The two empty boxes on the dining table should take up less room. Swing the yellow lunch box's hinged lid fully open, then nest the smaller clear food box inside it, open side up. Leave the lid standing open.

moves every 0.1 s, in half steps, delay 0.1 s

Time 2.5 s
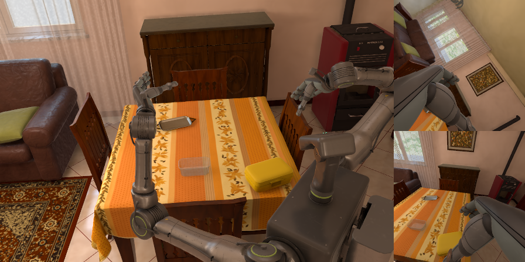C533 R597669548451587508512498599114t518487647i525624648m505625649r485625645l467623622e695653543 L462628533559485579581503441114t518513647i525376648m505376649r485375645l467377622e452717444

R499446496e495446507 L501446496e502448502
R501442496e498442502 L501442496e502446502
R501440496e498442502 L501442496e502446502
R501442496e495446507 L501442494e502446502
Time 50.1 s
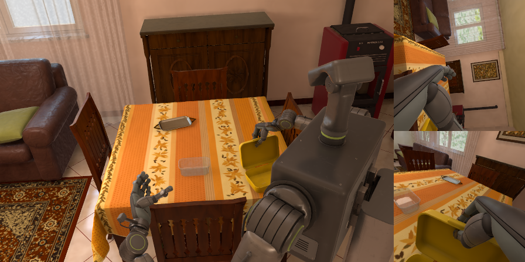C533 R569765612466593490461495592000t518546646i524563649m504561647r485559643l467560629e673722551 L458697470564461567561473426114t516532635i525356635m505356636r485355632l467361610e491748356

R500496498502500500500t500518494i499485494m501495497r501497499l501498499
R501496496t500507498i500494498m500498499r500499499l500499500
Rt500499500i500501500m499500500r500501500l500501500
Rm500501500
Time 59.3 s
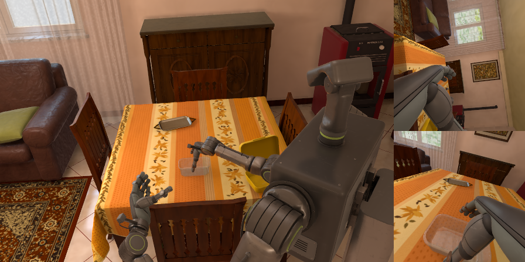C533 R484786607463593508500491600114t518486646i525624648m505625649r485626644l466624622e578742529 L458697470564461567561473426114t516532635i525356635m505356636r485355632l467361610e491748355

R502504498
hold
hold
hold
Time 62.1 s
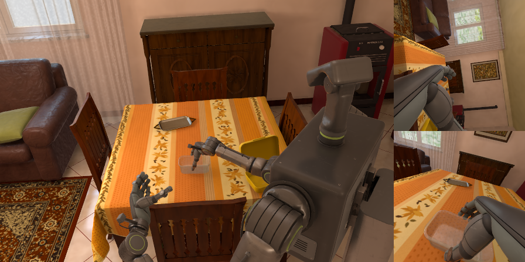C533 R485780604463592509501491600092t519499648i525610650m504609649r485607645l468611628e580744527 L458697470564461567561473426114t516532635i525356635m505356636r485355632l467361610e491748355

R580440414500488500500l500497501
R593458404500486500500
R600472399500484500500
R601478397500484500500
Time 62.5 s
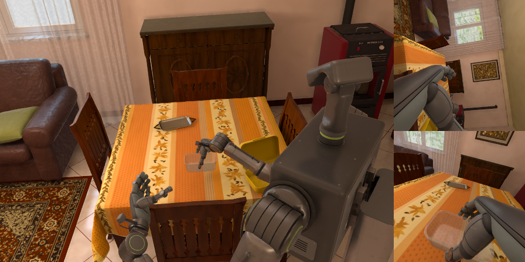C533 R497771591462592507495490599092t518499648i525610650m504609649r485607645l467611628e591753517 L458697470564461566561473426114t516532635i525356635m505356636r485355632l467361610e491748355

R604482400500482500500
R608482403500482500500
R614484412498482500500t500511501
R623484423498484498500
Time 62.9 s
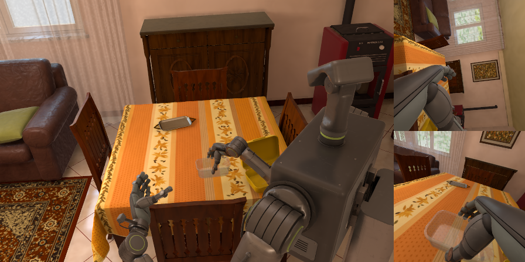C533 R513768575462592504486490598092t518499648i525610650m504609649r485607645l467611628e605759503 L458697470564461566561473426114t516532635i525356635m505356636r485355632l467361610e491748355

R631486443498484498500
R640490463498484498500
R644494486498484500500
R645496504498486500500
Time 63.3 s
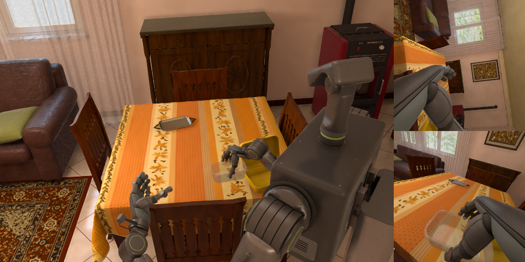C533 R533766566462593501478490597092t519499648i525610650m504609649r485607645l467610628e626761500 L458697470564461566561473426114t516532635i525356635m505356636r485355632l467361610e491748355

R642498522500488500500
R640500534500488500500
R635502541500490500500
R632502545498490500500
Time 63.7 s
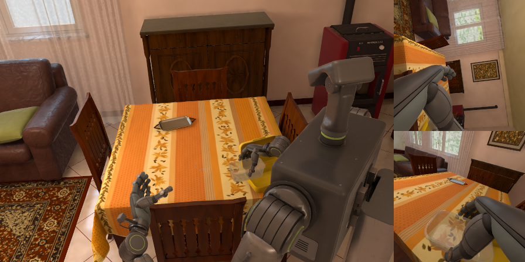C533 R555766569462593498471490595092t519499648i525610650m504609649r485607645l467610628e659752513 L458697470564461567561473426114t516532635i525356635m505356636r485355632l467361610e491748356

R626508546498492500500
R616518544
R597524541500496500500t498511501
R570526530
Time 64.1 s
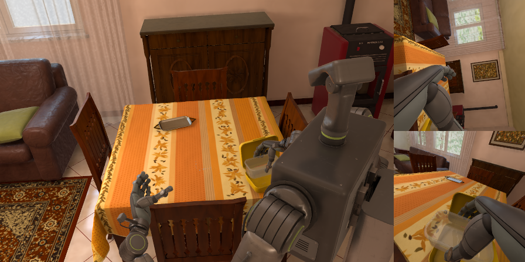C533 R575768576462593496467491594092t519499648i525610650m504609649r485607645l467610628e686733524 L458697470564461567561473426114t516532635i525356635m505356636r485355632l467361610e491748356

R545520522
hold
hold
hold
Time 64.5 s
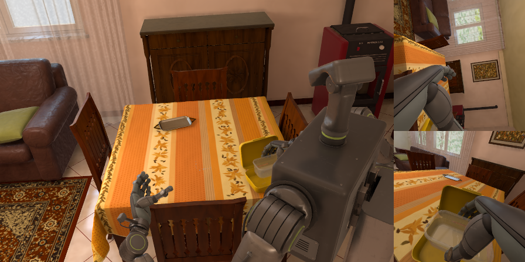C533 R582771580462592496466491594092t519499648i525610650m504609649r485607645l467610628e692728525 L458697470564461567561473426114t516532635i525356635m505356636r485355632l467361610e491748356

hold
hold
hold
R501498496
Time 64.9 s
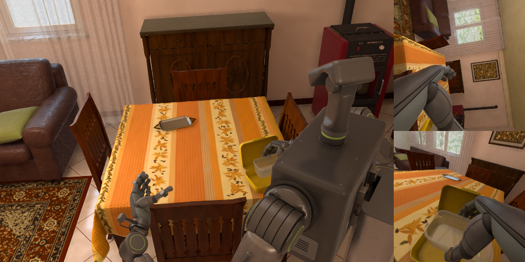C533 R582771580462593496466491594092t519499648i525610650m504609649r485607645l467610628e692728524 L458697470564461567561473426114t516532635i525356635m505356636r485355632l467361610e491748356

R499498496
hold
hold
R501496496
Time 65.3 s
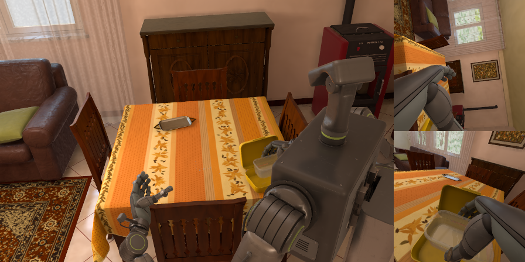C533 R582771580462593496466491594092t519499648i525610650m504609649r485607645l467610628e691728524 L458697470564461567561473426114t516532635i525356635m505356636r485355632l467361610e491748356

Rt497511501m501497500r501498500
hold
R500500498
R500512502
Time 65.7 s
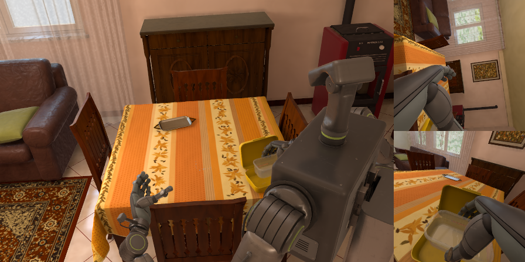C533 R582771580462593496466491594092t518499648i525610650m505609649r485607645l467610628e691728524 L458697470564461567561473426114t516532635i525356635m505356636r485355632l467361610e491748356

R499528506
R499548506
R499560506
R500562502
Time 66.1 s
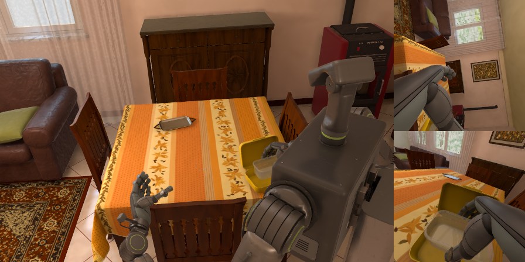C533 R582776581462593496466491594092t518499648i525610650m505609649r485607645l467610628e689732521 L458697470564461567561473426114t516532635i525356635m505356636r485355632l467361610e491748356

R500556502
R500544498
R500534498
R500520498
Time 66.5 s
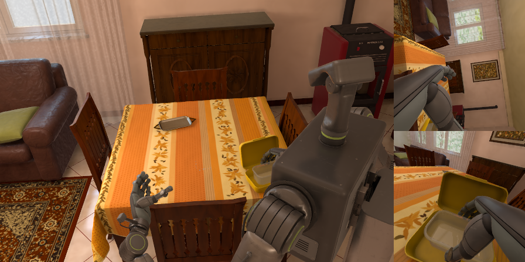C533 R582785581462593496466491594092t518499648i525610650m505609649r485607645l467610628e686737516 L458697470564461567561473426114t516532635i525356635m505356636r485355632l467361610e491748356

R500510498
hold
Rt499511501m500497500r500498500
hold
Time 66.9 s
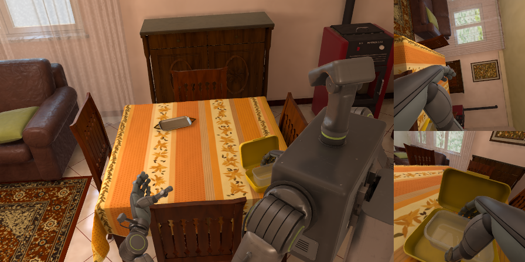C533 R581787581462593496466490594092t518499648i525610650m505609649r485607645l467610628e685738515 L458697470564461567561473426114t516532635i525356635m505356636r485355632l467361610e491748356

hold
R500498498
hold
hold
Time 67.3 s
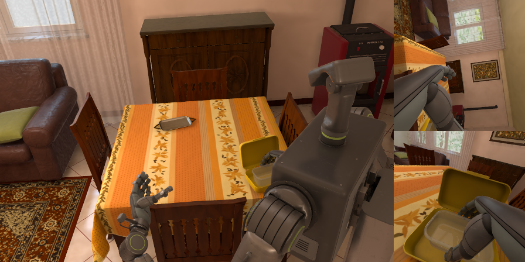C533 R581787581462593496466490594092t519499648i525610650m505609649r485607645l467610628e685738515 L458697470564461567561473426114t516532635i525356635m505356636r485355632l467361610e491748356

hold
hold
hold
hold
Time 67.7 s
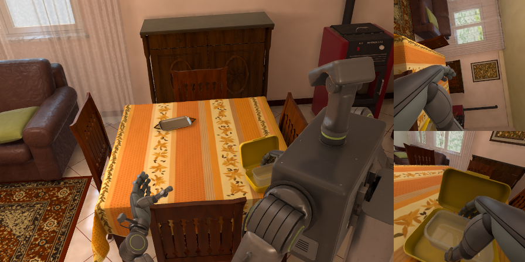C533 R581787581462593496466491594092t519499648i525610650m505609649r485607645l467610628e685738515 L458697470564461567561473426114t516532635i525356635m505356636r485355632l467361610e491748356

hold
Rt499508501i500498500m500498500r500499500
Rt500502500i500499500m500499500l500499500
R502500498t500499500i500501500m500501500r500501500l500501500
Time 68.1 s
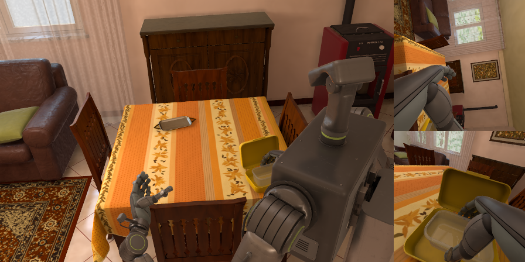C533 R581787581462593496466491594092t519499648i525610649m505609649r485607645l467610628e685738515 L458697470564461567561473426114t516532635i525356635m505356636r485355632l467361610e491748356

Rl500499500
Rt499500500i500501500m500501500r500502500l500501500
Rt499500500i500501500m500502500l500502499
Rt499497500i500504500m500504500r500504500l500504499
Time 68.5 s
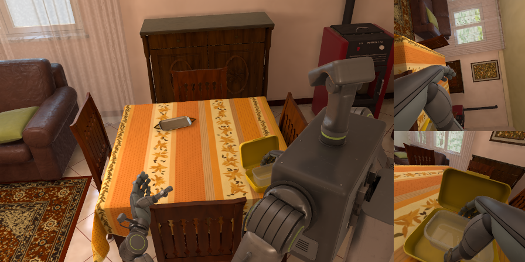C533 R581787581462593496466491594095t519497648i525611649m505610649r485608645l467612628e685738515 L458697470564461567561473426114t516532635i525356635m505356636r485355632l467361610e491748356

Rt499492499i500508500m500509500r500509500l500504498
Ri500508500m500510500r500511500l499508496
Rr500509500l499508496
Rt500500501l499504498
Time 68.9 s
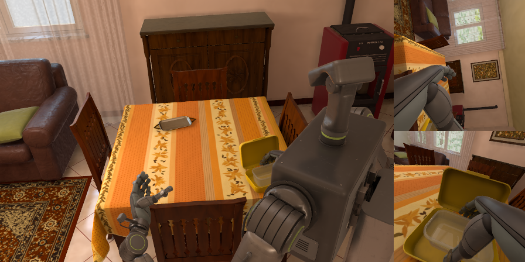C533 R582787581462593496466491594113t518489647i525621649m504620649r485619645l467618625e685738515 L458697470564461567561473426114t516532635i525356635m505356636r485355632l467361610e491748356

hold
hold
hold
hold
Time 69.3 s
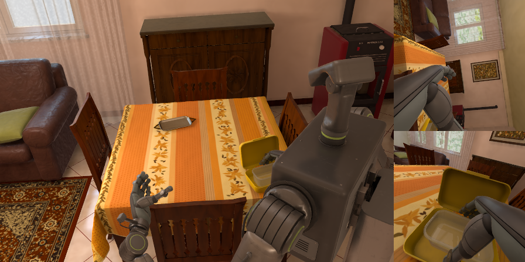C533 R582787581462593496466491594113t518490648i525621649m504621649r485621645l467621623e685738515 L458697470564461567561473426114t516532635i525356635m505356636r485355632l467361610e491748356

R500496498
hold
R500494498
R502492498
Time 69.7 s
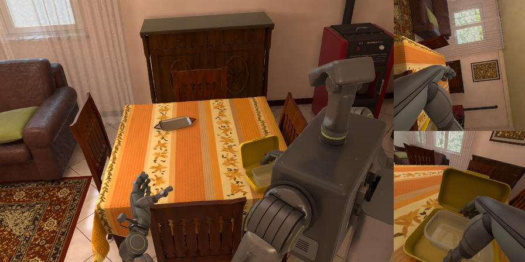C533 R581787581462593496466491594113t518490648i525621649m504621649r485621645l467621623e685738515 L458697470564461567561473426114t516532635i525356635m505356636r485355632l467361610e491748356

R503480496
R503466496
R501442492
R502424490
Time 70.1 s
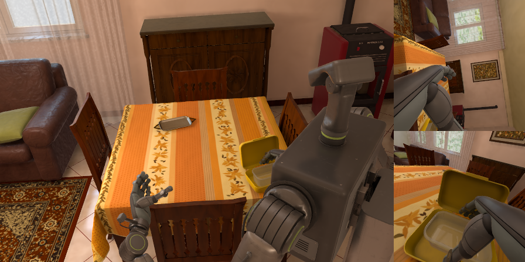C533 R582784581462593496466491594113t518490648i525621649m504621649r485621645l467621623e687735517 L458697470564461567561473426114t516532635i525356635m505356636r485355632l467361610e491748356

R501408484
R500398478
R495386467
R495378459
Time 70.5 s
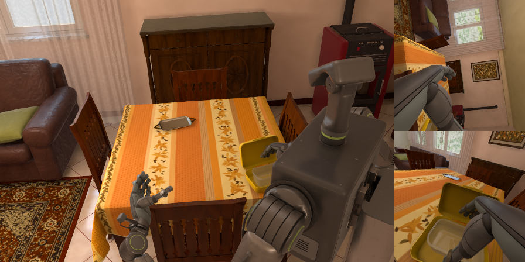C533 R582770579462593496467490594113t518490648i525621649m504621649r485621645l467621623e692727525 L458697470564461567561473426114t516532635i525356635m505356636r485355632l467361610e491748356

R494380454
R493388456
R496412465
R496436473
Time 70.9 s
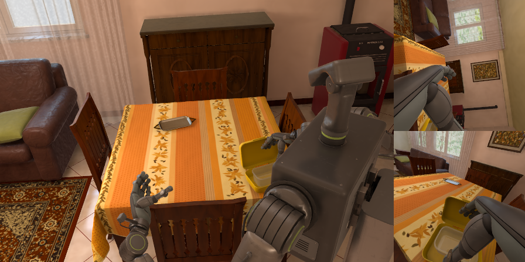C533 R581751572462593496467490594113t518490648i525621649m504621649r485621645l467621623e695716536 L458697470564461567561473426114t516532635i525356635m505356636r485355632l467361610e491748356

R499464484
hold
R501492496
hold
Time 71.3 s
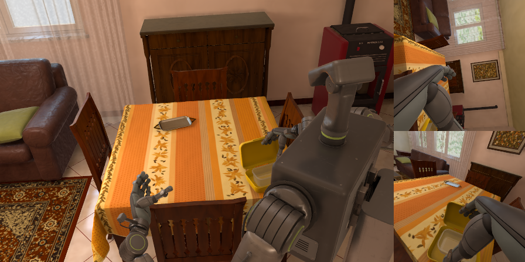C533 R580745570462593496466490594113t518490648i525621649m504621649r485621645l467621623e695713539 L458697470564461567561473426114t516532635i525356635m505356636r485355632l467361610e491748356

hold
hold
hold
hold
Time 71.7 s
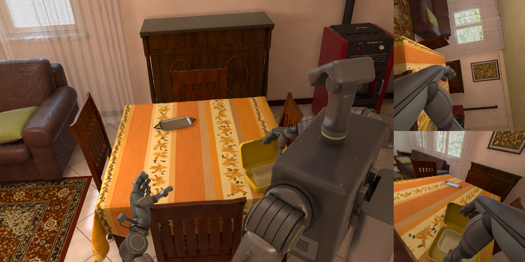C533 R580745570462593496466491594113t518490648i525621649m504621649r485621645l467621623e695713540 L458697470564461567561473426114t516532635i525356635m505356636r485355632l467361610e491748356

hold
hold
hold
hold
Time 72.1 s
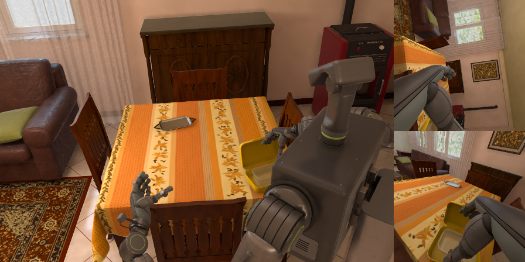C533 R580745570462593496466491594113t518490648i525621649m504621649r485621645l467621623e695713540 L458697470564461567561473426114t516532635i525356635m505356636r485355632l467361610e491748356

hold
hold
hold
hold
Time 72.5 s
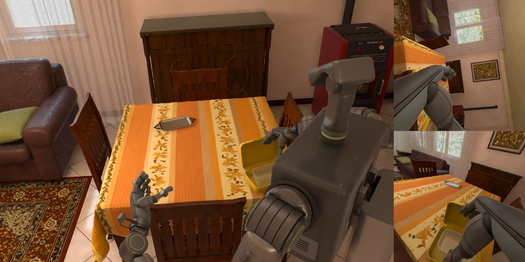C533 R580745570462593496466491594113t518490648i525621649m504621649r485621645l467621623e695713540 L458697470564461567561473426114t516532635i525356635m505356636r485355632l467361610e491748356

hold
hold
hold
hold
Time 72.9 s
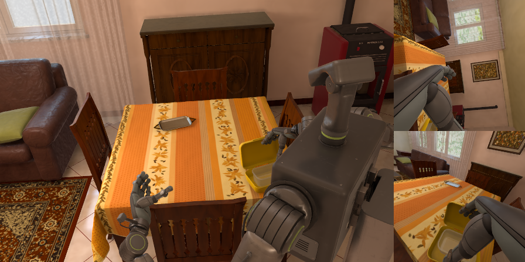C533 R580745570462593496466491594113t518490648i525621649m504621649r485621645l467621623e695713540 L458697470564461567561473426114t516532635i525356635m505356636r485355632l467361610e491748356

done
